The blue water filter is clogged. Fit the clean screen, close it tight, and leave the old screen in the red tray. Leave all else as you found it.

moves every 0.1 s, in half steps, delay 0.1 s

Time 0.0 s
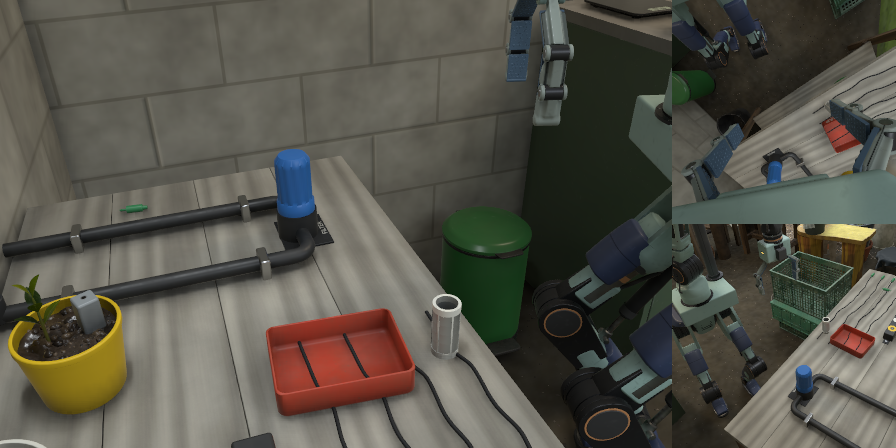C530 R551559421500600500496500400138e622465468

hold
B504503500
B515510500
B527517500
B533522500
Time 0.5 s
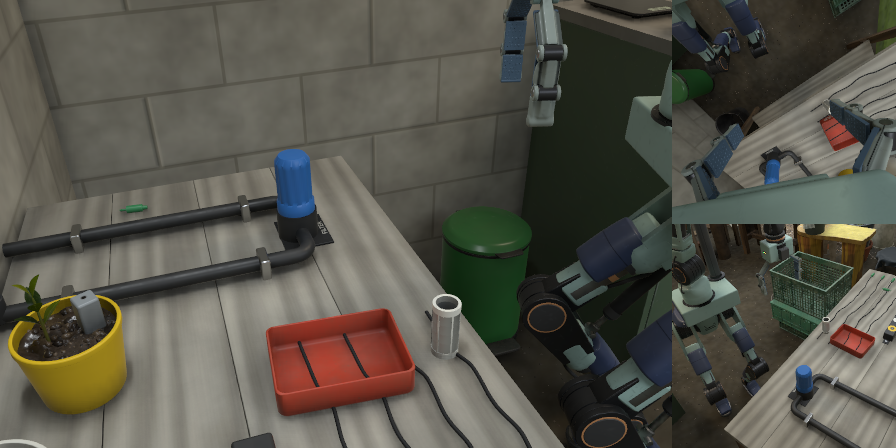C530 R545559417499600500496500400138e616465465

B531521500
B521514500
B508505500
hold
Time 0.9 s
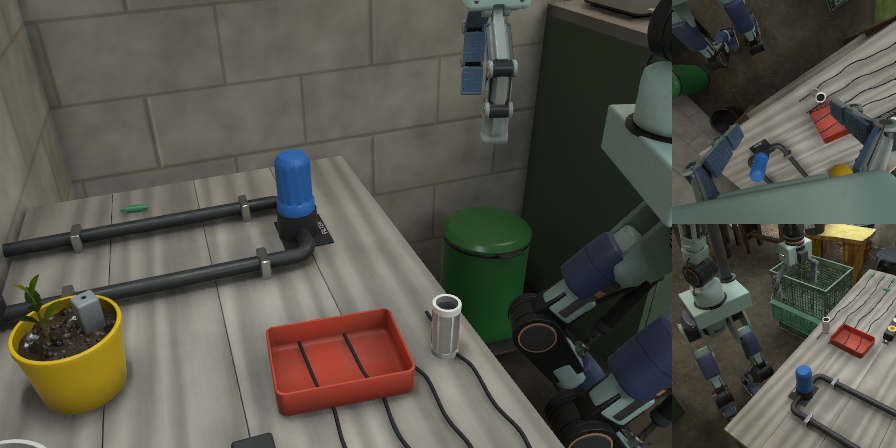C530 R535560411500600500496500400138e606465459

hold
hold
hold
hold
R480504514500526500460
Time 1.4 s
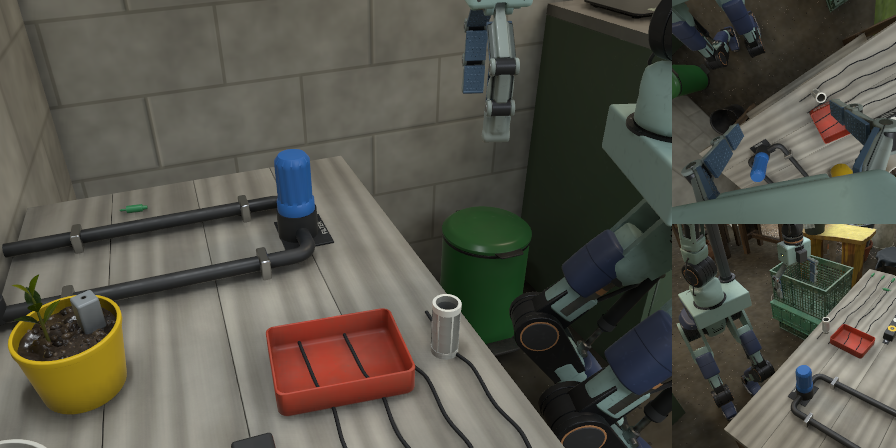C530 R536559412500600500496500400138e607465459

R457510530500554500460
R434514546500576500460
R421516555500590500460
R414518560500596500462
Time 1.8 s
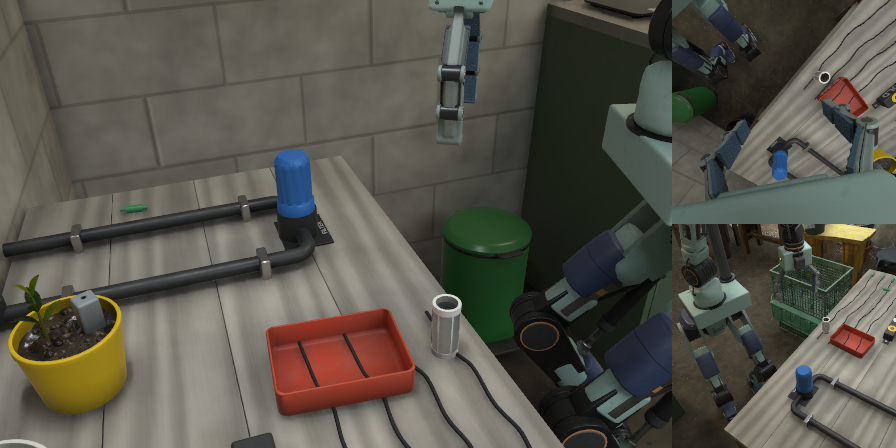C530 R526562419500600500454500411107e600467458

R413520561500600500500
R413518561501600502500
R413518561501598502500
R413518561501598502500
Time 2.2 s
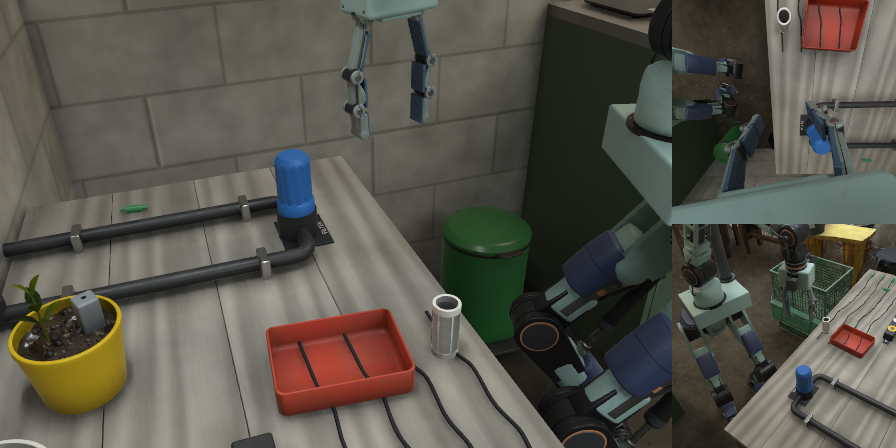C530 R507566433500600500406501466076e587472456

R413518561501598502500
R414520560501598502500
R416524558500598503500
R424536552500598503500
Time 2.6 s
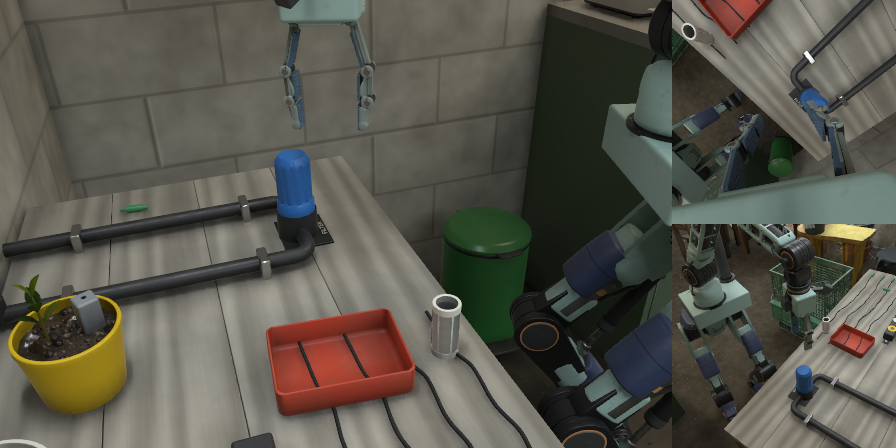C530 R489570446501600500407501538076e572482454

R439550542501598502500
R463566525501598502500
R486574509501596502500
R499566498501582502500
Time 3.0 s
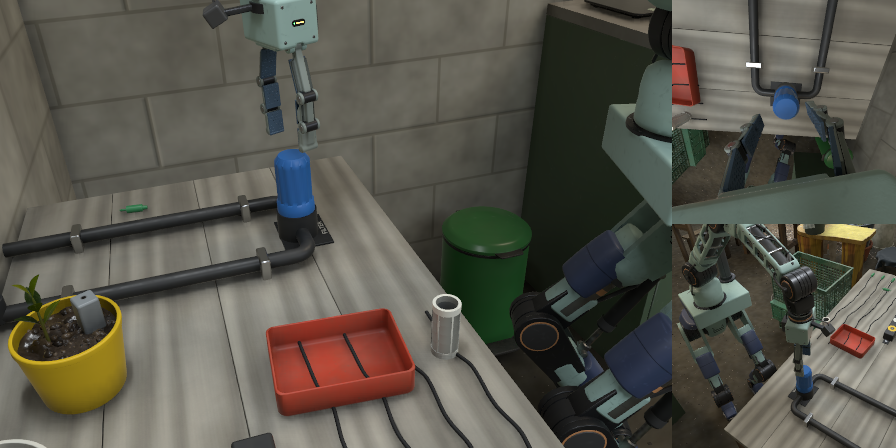C530 R478582454501600500457500590076e562491451

R499556498501566502500
R500540500501538502500
R500526500e497508487
R502512499e498506491
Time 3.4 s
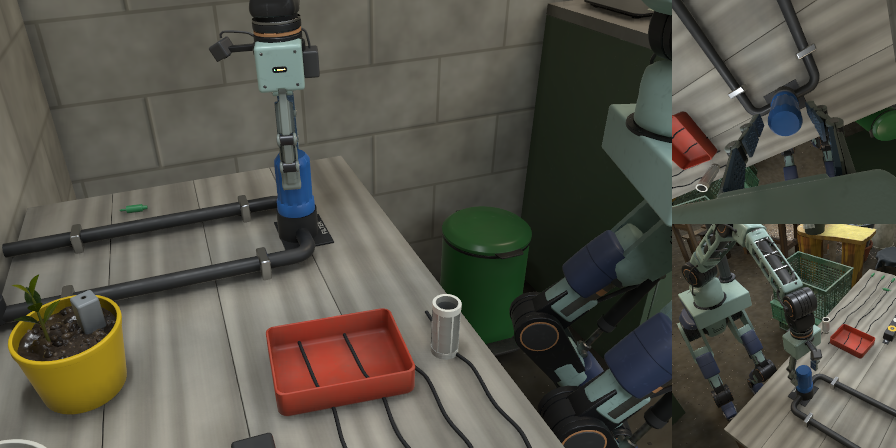C530 R478593454500600500496500600076e561494447

Re500502497
R500500500
hold
R500500500500500500460
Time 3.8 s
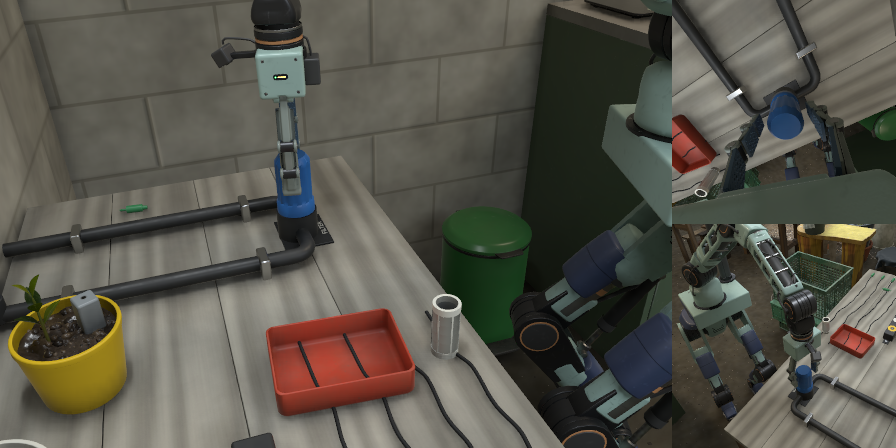C530 R478594454500600501495499600076e561494447

R501500502500500500460
R503500503500500500460
R503500503500500500460
R502500499499500498460
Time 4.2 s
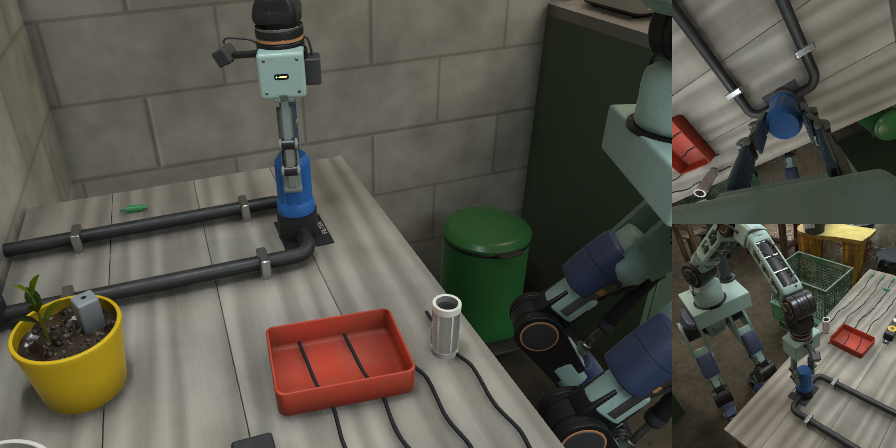C530 R478594454500600501495499600052e561494447

R502500499499500498490
R502500499498500501490
R502500499498500501490
hold
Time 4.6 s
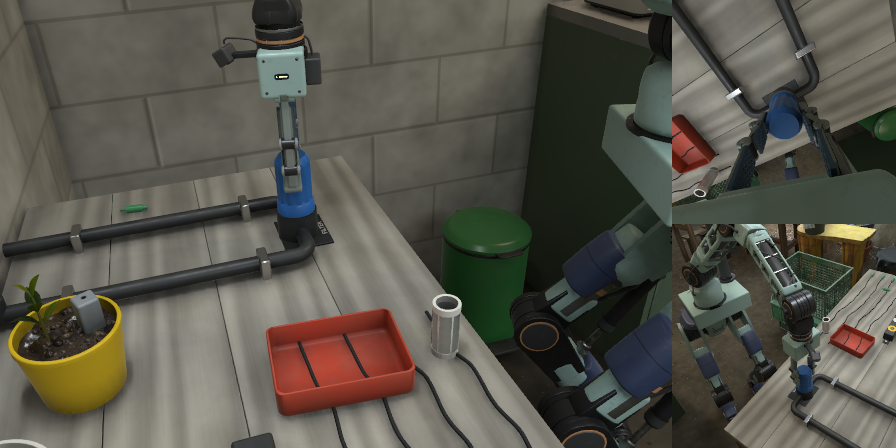C530 R478594454500600501495499600051e561494447

hold
hold
R502500499499472498500
R502500499499440498500
R500500500500412500500
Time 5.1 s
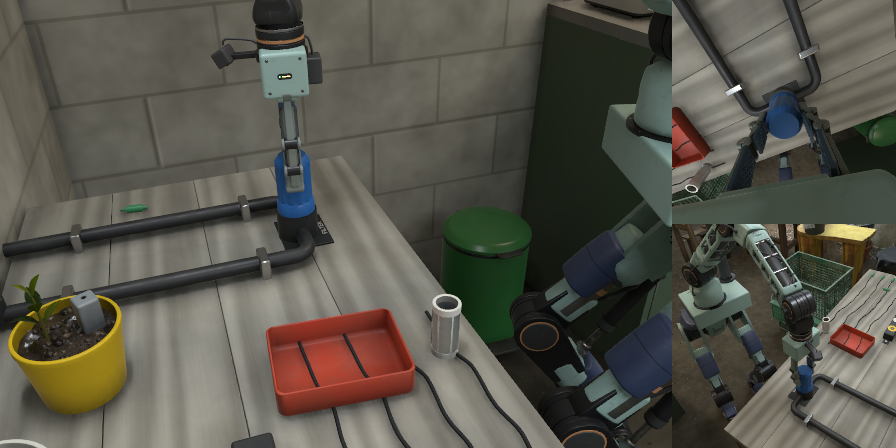C530 R478594454500600501475499597051e561493448

R500500500498396501500
R500500500497388500500
R500498500497388500500
R502498499497390500500
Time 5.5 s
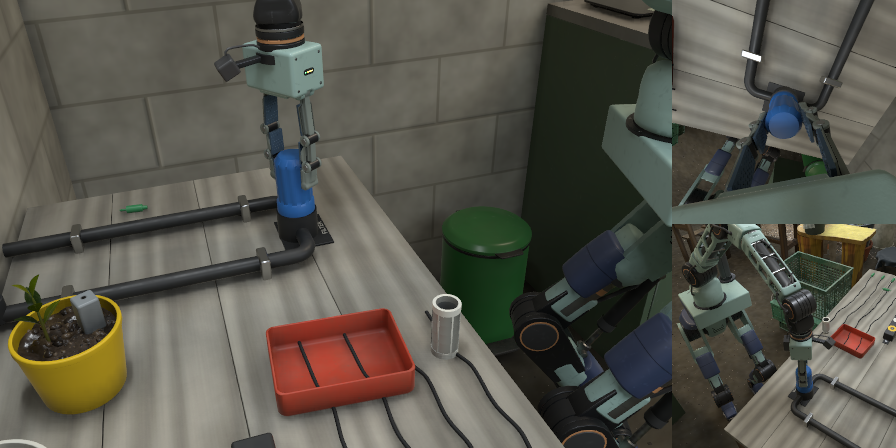C530 R478594454500600501418499558051e561492453

R502498499497388500500
R502498499499388498500
R502498499499388498500
R502498499499388498500
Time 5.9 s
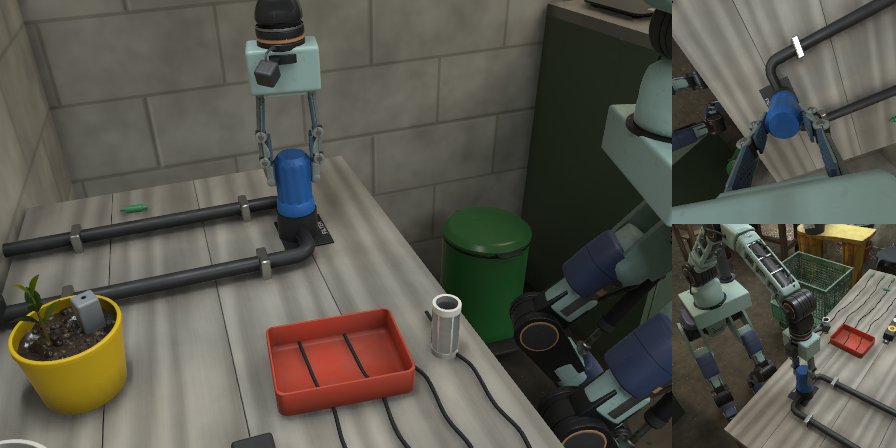C530 R478594454500600501402500479051e560491458

R502498499499388498500
R502498499499390498500
R502498499499390498500
R502498499499388498500
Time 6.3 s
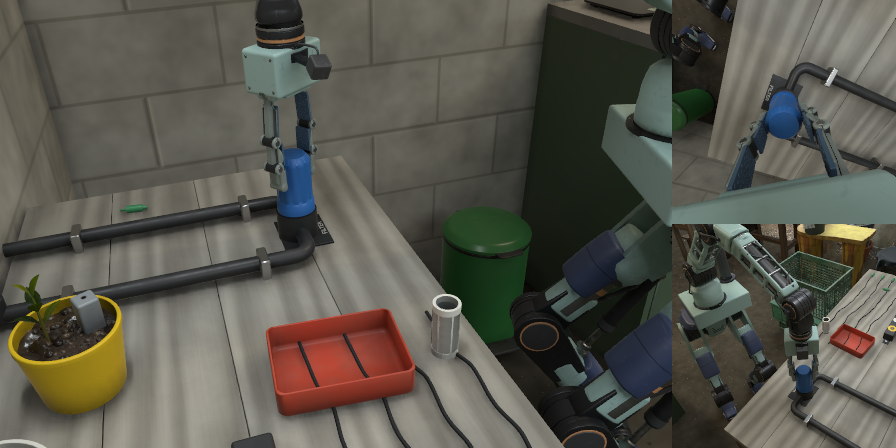C530 R478593454499600500459500409051e560491465

R502498499499386498500
R502498499499388498500
R503498500499390498500
R503498500499390498500
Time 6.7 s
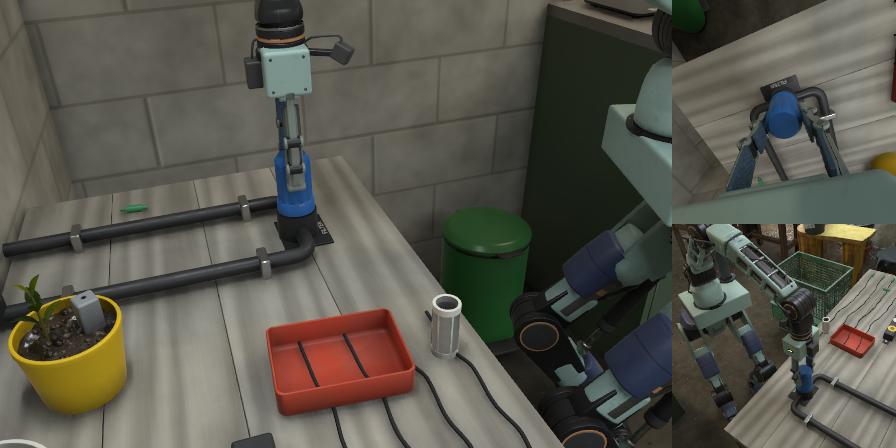C530 R478593454499600500540500408051e559492471

R503498500499388498500
R503498500500388497500
R501498502500388497500
R501498502499388498500e492512535
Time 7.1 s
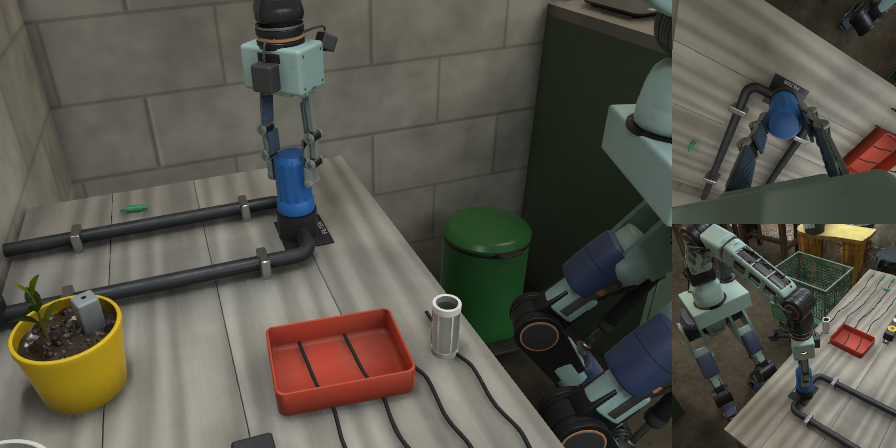C530 R478593454500600500595500469051e558493476

R501498502499390498500
R501498502499388498500
R501498502499388498500
R500498500499388498500
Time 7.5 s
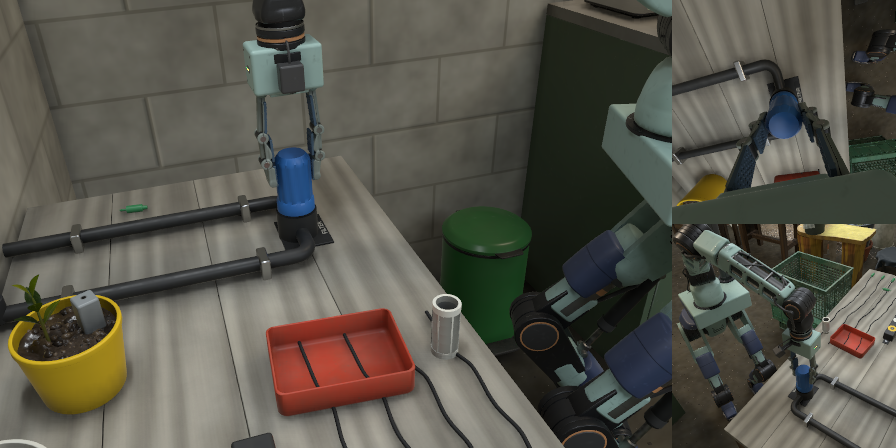C530 R478593454500600500587500549051e557495483

R500498500499388498500
R500498500502388499500
R500498500500390500500
R498498501500406500500
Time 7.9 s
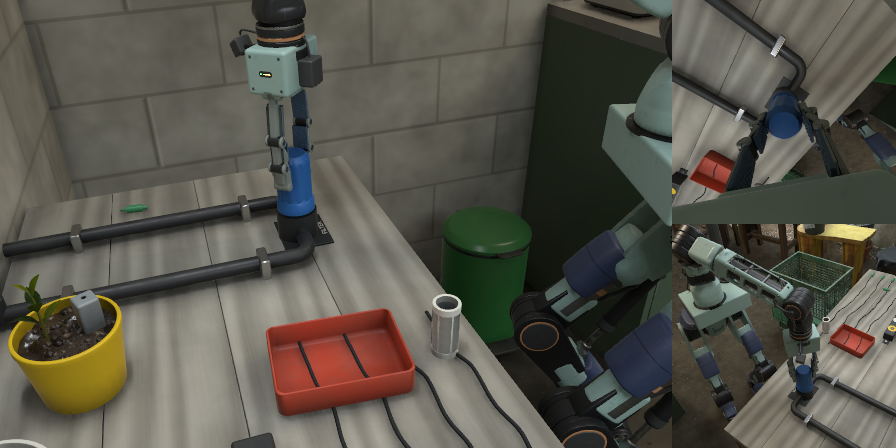C530 R478593454500600500523500597051e556498488

R498498501500426500500
R500498500500458500500
hold
hold
